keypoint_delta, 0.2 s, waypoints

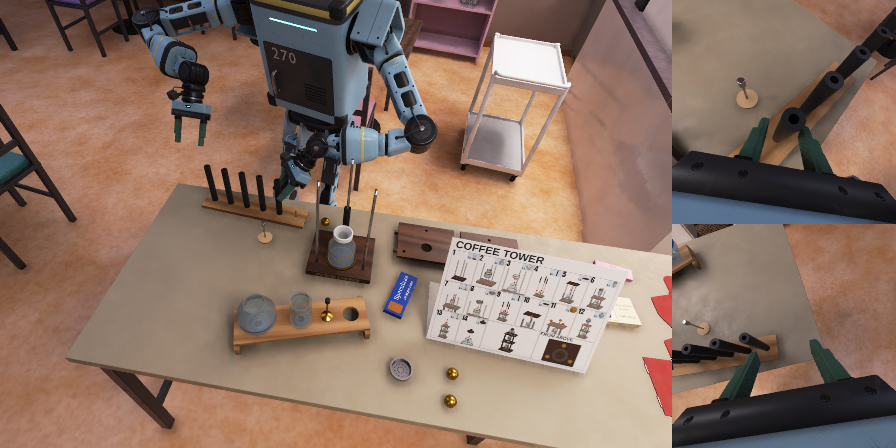R -443 778 1048, -11 82 -56, -98 0 20, 70. L -144 881 927, -60 76 -24, -37 0 93, 42. Base. Camera 993, 4 74 67, 100 -5 0

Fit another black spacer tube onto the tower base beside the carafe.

R500500500501500500501500500 L495506499500500499500500499 B500500500
